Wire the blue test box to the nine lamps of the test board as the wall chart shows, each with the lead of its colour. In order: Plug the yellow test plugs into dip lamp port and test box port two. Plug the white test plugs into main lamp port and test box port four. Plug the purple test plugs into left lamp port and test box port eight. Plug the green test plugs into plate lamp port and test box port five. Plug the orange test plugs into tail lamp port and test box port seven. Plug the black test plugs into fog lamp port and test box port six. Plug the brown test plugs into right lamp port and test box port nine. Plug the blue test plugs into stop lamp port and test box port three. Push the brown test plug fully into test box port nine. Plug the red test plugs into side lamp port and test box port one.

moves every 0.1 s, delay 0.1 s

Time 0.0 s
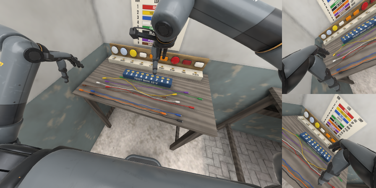C552 R515563343500600501516499599096t517487622i529606624m506607625r482607621e595532290 L412581348501600500484500401096t517513622i529394623m506393625r482393621e383589258 E509552

hold
R500497500 L500497500
R500490500e500491500 L500490500e500491500
R500483500e500482500 L500483500e500482499
R500480499e500479500 L500480499e500479499
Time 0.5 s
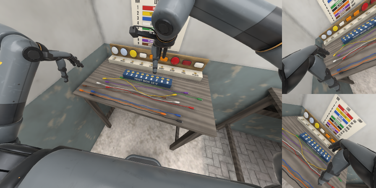C553 R515563343500600501516500599096t517487622i529606624m506607625r482607621e595533290 L412580348501600500484500401096t517513622i529394623m506393625r482393621e383590259 E509552

R500483499e500483500 L500484499e500483499
R500491500e500490500 L500491500e500490499
R500498500
L500500500
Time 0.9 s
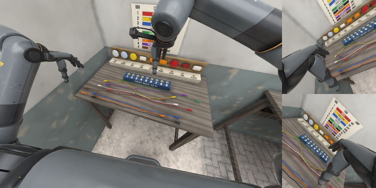C552 R515564343500600501516499599096t517487622i529606624m506607625r482607621e595532290 L411581348501600500484500401096t517513622i529394623m506393625r482393621e383589259 E509552

hold
hold
hold
L500501500
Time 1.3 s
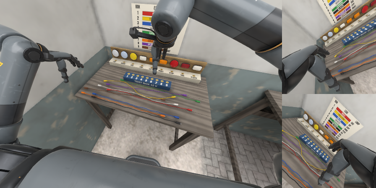C552 R515563343500600501516499599096t517487622i529606623m506607625r482607621e595532290 L412581348501600500484500401096t517513622i529394623m506393625r482393621e383589258 E509552

L498505500499498502500
L494511500498495504500
L490517499497493506500
L487524497495490508500
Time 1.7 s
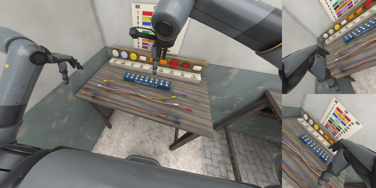C552 R515563343500600501516499599096t517487622i529606623m506607625r482607621e595532290 L410584347497600497489497401096t517513622i529394623m506393625r482393621e383588257 E509552

L483530494495488511500
L480534491495487514500
L478536488495486516500
L477538484495486518500
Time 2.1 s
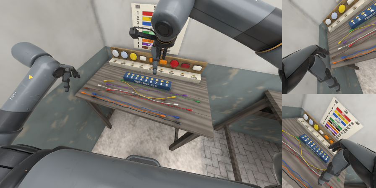C552 R515563343500600501516499599096t517487622i529606623m506607625r482607621e595532290 L401598344480597487509489401096t517513622i529394623m506393625r482393621e381587252 E509552

L477538479496487521500
L478537475498489523500
L480534471499491523500
L483531467501494523500
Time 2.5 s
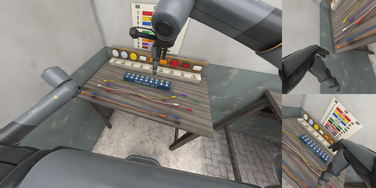C552 R515563343500600501516500599096t517487622i529606624m506607625r482607621e595532290 L390614334454585477531491405096t517513622i529394623m506393625r482393621e378583243 E509552

L488528465502497523500
L493525463502500522500
L498522461503503520500
L504519460504507517500
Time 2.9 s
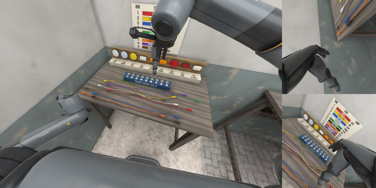C552 R515563343500600501516500599096t517487622i529606623m506607625r482607621e595532290 L384625317428566478534505406096t517513622i529394623m506393625r482393621e377578233 E509552

L509515460504509515500e498483481
L512512461503510512500e498482486
L515510462503511508500e498481488
L517508464503511506500
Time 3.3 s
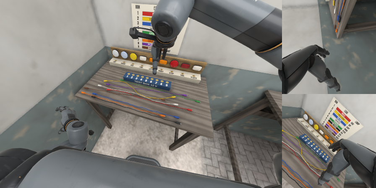C552 R515563343500600501516499599096t517487622i529606623m506607625r482607621e595532290 L388631300414550493518517403096t517513622i529394623m506393625r482393621e376571225 E509552

L518505466503511504500
L517503470502510502500
L515502474501508500500
L513501479501507499500
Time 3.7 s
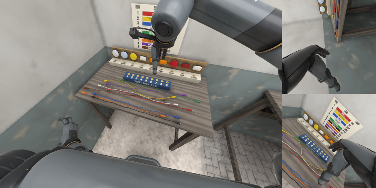C552 R515563343500600501516500599096t517487622i529606624m506607625r482607621e595532290 L396633286412546510500521402096t517513622i529394623m506393625r482393621e376564220 E509552

L510500485501505500500
L506500491500503500500
L502499496
hold
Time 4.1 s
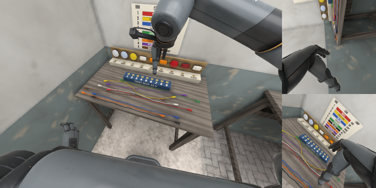C552 R515563343500600501516499599096t517487622i529606623m506607625r482607621e595532290 L400633280413547517494522403096t517513622i529394623m506393625r482393621e376561218 E509552

L500500500
hold
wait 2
B500500502
B500500505
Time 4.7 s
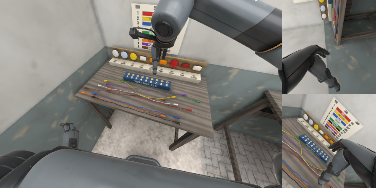C552 R515563343500600501516499599096t517487622i529606623m506607625r482607621e595532290 L400633280413547516494522403096t517513622i529394623m506393625r482393621e376561218 E509552

B500500508
R500500500 B500500510
B500500511
B500500513
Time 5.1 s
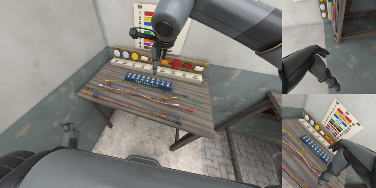C552 R515563343500600501516499599096t517487622i529606624m506607625r482607621e595532290 L400633280413547516494522403096t517513622i529394623m506393625r482393621e376561218 E509552

B500500514
B500500515
B500500516
B500500517
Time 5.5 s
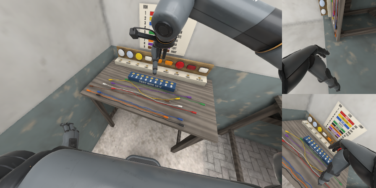C552 R515564343500600501516499599096t517487622i529606623m506607625r482607621e595532290 L400633280413547516494522403096t517513622i529394623m506393625r482393621e376561218 E509552

B500500517
B500500517
B500500516
B500500516
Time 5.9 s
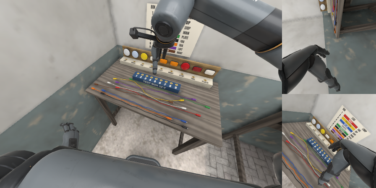C552 R515564343500600501516499599096t517487622i529606624m506607625r482607621e595532290 L400633280413547516494522403096t517513622i529394623m506393625r482393621e376561218 E509552

B500500515
B500500514
B500500512
B500500511
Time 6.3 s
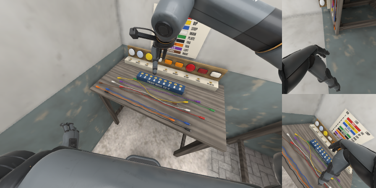C552 R515564343500600501516499599096t517487622i529606623m506607625r482607621e595532290 L400633280413547516494522403096t517513622i529394623m506393625r482393621e376561218 E509552

B500500509
B500500507
B500500504
hold
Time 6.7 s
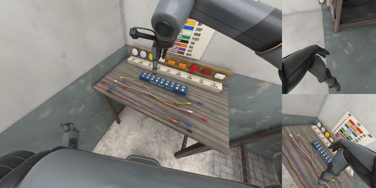C552 R515564343500600501516499599096t517487622i529606623m506607625r482607621e595532290 L400633280413547516494522403096t517513622i529394623m506393625r482393621e376561218 E509552

hold
hold
hold
hold
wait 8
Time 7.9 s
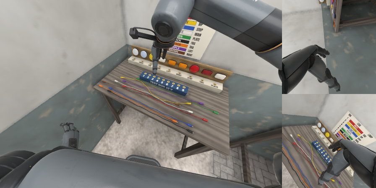C552 R515564343500600501516499599096t517487622i529606623m506607625r482607621e595532290 L400633280413547516494522403096t517513622i529394623m506393625r482393621e376561218 E509552

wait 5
E493498
E477492
E463487
E462487
hold
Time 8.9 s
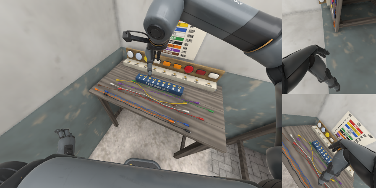C551 R506564344500600501509499600096t517487622i529606623m506607625r482607621e590533297 L397634272412547510501522403096t517513622i529394623m506393625r482393621e377561208 E505550

hold
hold
hold
hold
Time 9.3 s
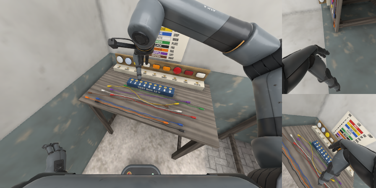C549 R496565344499600501500499600096t517487622i529606623m506607625r482607621e584533304 L393634263412547502510522403096t517513622i529394623m506393625r482393621e380562198 E500549

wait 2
Lm500501500
Lm500512501r501507501
Lm500543489r503532498
Li500501500m500558465r505561475
Lm500545456r504557450
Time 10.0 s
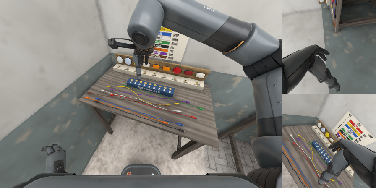C549 R496565344499600501500499600096t517487622i529606623m506607625r482607621e584533304 L393634263412547502510522403088t517513622i529394623m506422621r484414621e380562197 E500549

Lm500521465r502533453
hold
Lm500502493r500501492
Lm500501496r500500495
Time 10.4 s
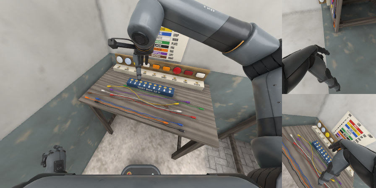C549 R496565344499600501500499600096t517487622i529606624m506607625r482607621e584533304 L393634263412547502510522403071t517513622i529395624m506456579r487461571e380562197 E500549

Rm500499500 Lm500500497r500499496
Rm500488501r501494501
Rm500457489r503467498
Ri500499500m500442465r505439475
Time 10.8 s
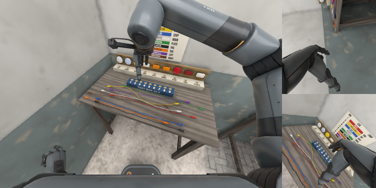C549 R496565344499600501500499600096t517487622i529606623m506600625r482603622e584533304 L393634263412547502510522403071t517513622i529395623m506456575r487460567e380562197 E500549

Rm500455456r504445454
Rm500479465r502469451
Rr500491472
Rm500498493r500498491
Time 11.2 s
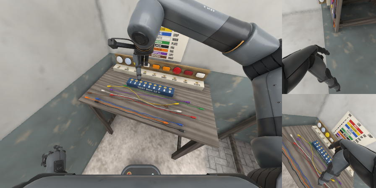C549 R496565344499600501500499600071t517487622i529605624m506545581r487541575e584533304 L393634263412547502510522403071t517513622i529395623m506456575r487460567e380562198 E500549

Rm500499495r500500495
Rm500500497
R498502500500500502500
R493506499499500504500
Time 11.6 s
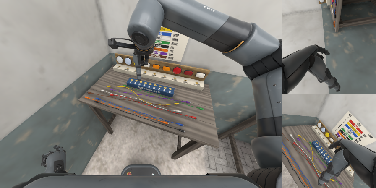C549 R496565344499600501500499600071t517487622i529605624m506544575r487540567e584533304 L393634263412547502510522403071t517513622i529395623m506456575r487460567e380562198 E500549

R488511499497500507500
R483515499496500511500
R479518497495500515500
R474521494493500519500
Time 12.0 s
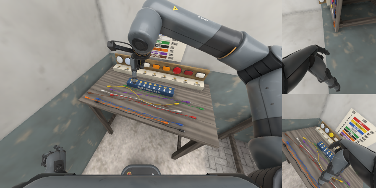C549 R490570343486599496500504600071t517487622i529605624m506544575r487541567e584538305 L393634263412547502510522403071t517513622i529395623m506456575r487460567e380562197 E500549

R470522492492501522500
R467521490490502525500e503530500
R464519488487503529500e501535498
R462516486484505532500e502540496
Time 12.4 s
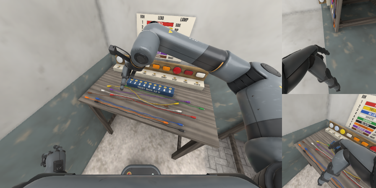C549 R475578339453587483498518598071t517487622i529605624m506544575r487541567e584549306 L393634263412547502510522403071t517513622i529395623m506456575r487460567e380561198 E500549

R463510484481507535500e501542493
R465504482478509537500e502547489
R468495482474510540500e500550485
R473487484470511543500e499553480
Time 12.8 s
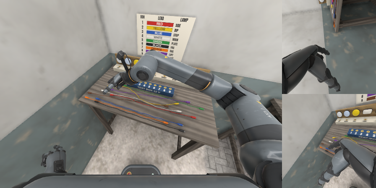C549 R457580331415543470492545589071t517487622i529605624m506544575r487541567e584568303 L393634263412547502510522403071t517513622i529395623m506456575r487460567e380562197 E500549

R481480489467512546500e497553475
R492474497465514547500e496553469
R506472505462515548500e495552464
R521475513461515550500e494550458
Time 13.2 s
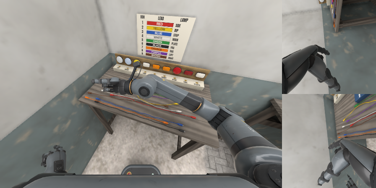C549 R451568328407466486465570562071t517487622i529605624m506544575r487541567e583591293 L393634263412547502510522403071t517513622i529395623m506456575r487460567e380562197 E500549

R536481521461516552500e492547453
R550489527461517553500e490543449
R562501529463519553500e488538447
R572514526466520553500e486532444
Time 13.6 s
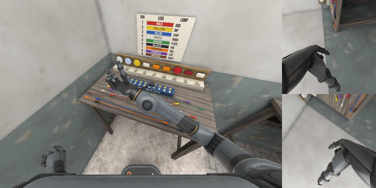C549 R470559340460418540424555536071t517487622i529605624m506544575r487541567e580611273 L393634263412547502510522403071t517513622i529395623m506456575r487460567e380562197 E500549

R580528521469522553500e485526442
R585540512473524553500e483520442
R586550502477526551500e481515443
R584557490481528547500e480510444
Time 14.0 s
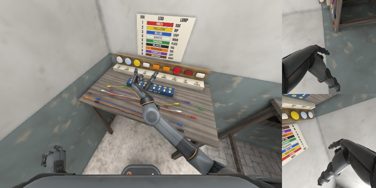C549 R509574349539445574414506550071t517487622i529605624m506544575r487540567e574622249 L393634263412547502510522403071t517513622i529395623m506456575r487460567e380562198 E500549

R580560478484531543500e479505447
R573561466488532539500e478501450
R565559457491533535500e478498454
R556554450493533530500e478495458
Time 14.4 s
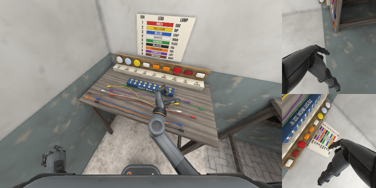C549 R544602337586500551451475583071t517487622i529605624m506544575r487540567e566624225 L393634263412547502510522403071t517513622i529395623m506456575r487460567e380562197 E500549

R548548446495533524500e479493463
R539542445496531519500e480491468
R531534447497528516500e482491472
R524527451498526512500e484491477
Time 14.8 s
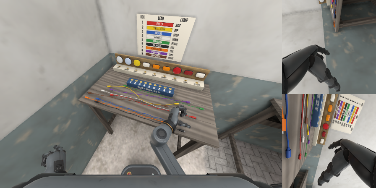C549 R564624312594534507503473596071t517487622i529605624m506544575r487541567e558621208 L393634263412547502510522403071t517513622i529395623m506456575r487460567e380562198 E500549

R518522456499523509500e485492482
R513516463499519506500e488493486
R509511472499514504500e491495490
R506507481499510502500e493496494
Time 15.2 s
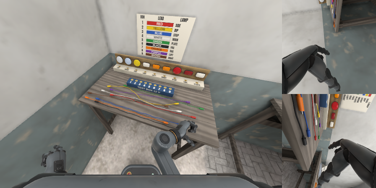C549 R571633293586546478535476591071t517487622i529605624m506544575r487540567e553617199 L393634263412547502510522403071t517513622i529395623m506456575r487460567e380562198 E500549

R503504489499506501500e496498497
hold
hold
hold
B505500500
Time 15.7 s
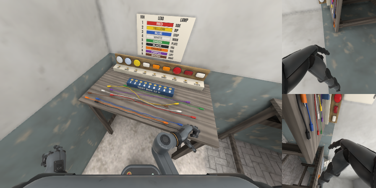C549 R572634289584547472542478588071t517487622i529605624m506544575r487540567e551616197 L393634263412547502510522403071t517513622i529395623m506456575r487460567e380562198 E500549

B518500500
B531500500
B535500500
B529500500
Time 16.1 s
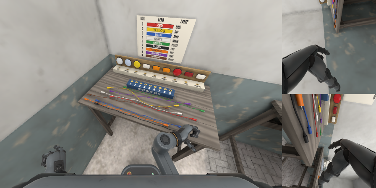C549 R572634290584547472542477588071t517487622i529605624m506544575r487540567e551616199 L393634264412547502510523403071t517513622i529395623m506456575r487460567e380562200 E500549

B515500501
B507500507
B509500519
B516501534
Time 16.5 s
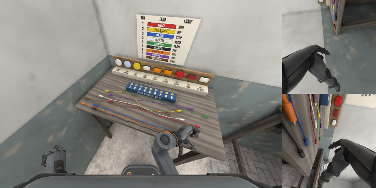C549 R572634289584547472542478588071t517487622i529605624m506544575r487541567e551616196 L393634263412547502510522403071t517513622i529395623m506456575r487460567e380562197 E500549

L500501505 B524501548
R499502507 B531502557
L499501502 B535502565
B537502570
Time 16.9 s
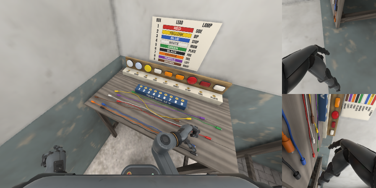C549 R572634289584547472542478588071t517487622i529605624m506544575r487540567e551616197 L393634262412547502510522403071t517513622i529395623m506456575r487460567e379561197 E500549

R499499499 B537503572
B537503571
B535502565
R500500500 B532502556
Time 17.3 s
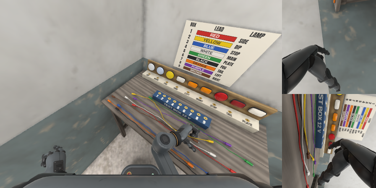C549 R572634290584547472542478588071t517487622i529605623m506544575r487541567e551616198 L393634263412547502510522403071t517513622i529395623m506456575r487460567e380561198 E500549

B526501549
B520501537
L500499498 B512501523
R501500498 B505500509
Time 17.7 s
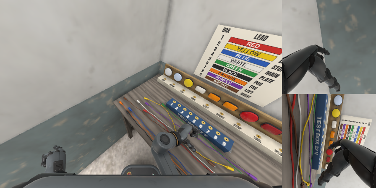C549 R572634289584547472542478588071t517487622i529605623m506544575r487540567e551616197 L393634262412547502510522403071t517513622i529395623m506456575r487460567e380561197 E500549

L501499499 B501500495
B500500484
B499500473
R501500500 L500500502 B499500463
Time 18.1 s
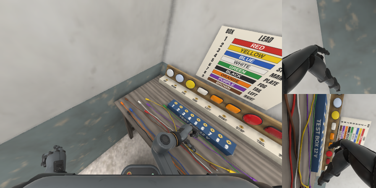C549 R572634289584547472542478588071t517487622i529605624m506544575r487540567e551616198 L393634263412547502510522403071t517513622i529395623m506456575r487460567e380561198 E500549

B500500454
L501500501 B500500446
B500500438
B500500432
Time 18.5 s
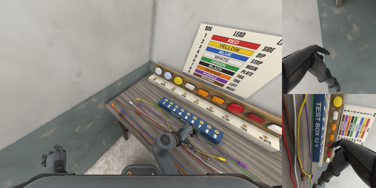C549 R572634289584547472542478588071t517487622i529605624m506544575r487540567e551616197 L394634263412547502510522403071t517513622i529395623m506456575r487460567e380562197 E500549

B500500427
B500500424
R501500499 B500500422
B500500421
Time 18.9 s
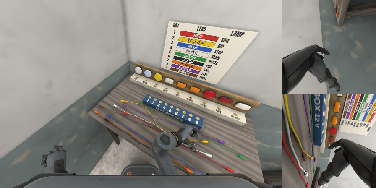C549 R572634289584547472542478588071t517487622i529605623m506544575r487540567e551616197 L394634263412547502510522403071t517513622i529395623m506456575r487460567e380562197 E500549

B500500422
B500500424
B500501429
B500501434
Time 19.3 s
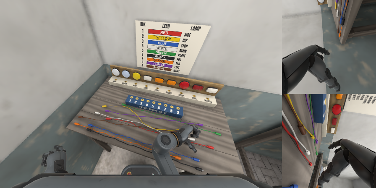C549 R573634289584547472542478588071t517487622i529605624m506544575r487540567e551616197 L394634263412547502510522403071t517513622i529395623m506456575r487460567e380562197 E500549

B500501442
R499500500 B500501450
B501501459
B501501468
